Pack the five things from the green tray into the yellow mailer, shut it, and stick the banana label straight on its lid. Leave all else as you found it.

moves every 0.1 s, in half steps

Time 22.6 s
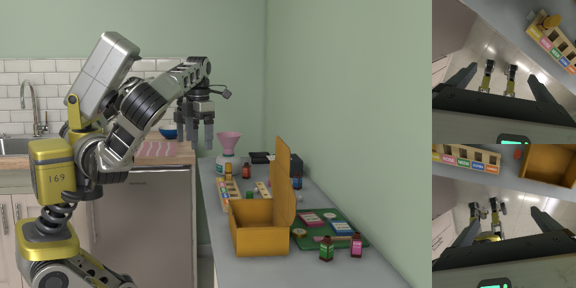C515 R486577550500600500548500412110e459538486 L473598628500600499547500412110e419553675

hold
R500498500 L500498500
R500490500e500490500 L500490500e500490500
R500478500e500476500 L500478500e500476500
R500468500e500466500 L500466500e500466500
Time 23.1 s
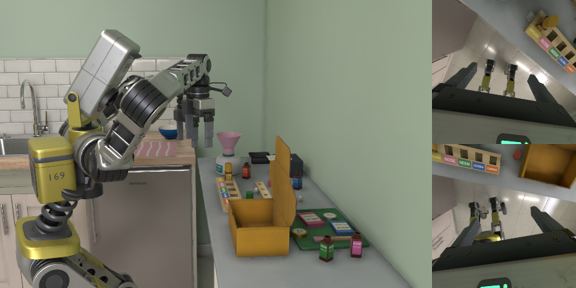C515 R486575551500600500548500412110e458536486 L473595628500600499547500412110e419551675

R500460500e500460500 L500460500e500462500
R500450500e499456503 L500452500e499456498
R500448500e499456503 L500450500e499456498
R500456500e500458500 L500454500e500458500
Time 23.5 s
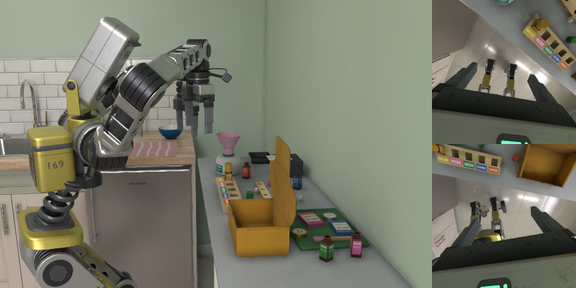C515 R486564551500600500548500412110e458527486 L473585628500600499547500412110e419541675

R500458500e500458500 L500456500e500458500
R500460500e500460500 L500460500e500458500
R500460500e500460500 L500462500e500460500
R500462500e500460500 L500464500e500460500
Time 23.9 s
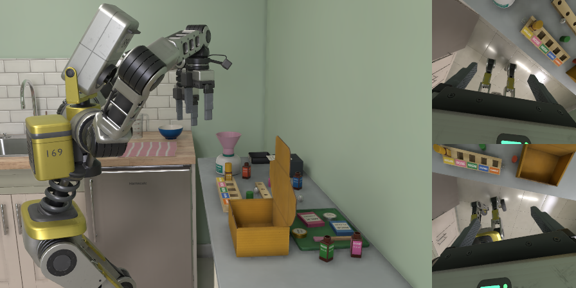C515 R486555551500600500548500412110e458518486 L473576628500600499547500412110e419532675

R500460500e500460500 L500460500e500460500
R500462500e500460500 L500460500e500460500
R500460500e500460500 L500460500e500460500
R500458500e500460500 L500460500e500460500
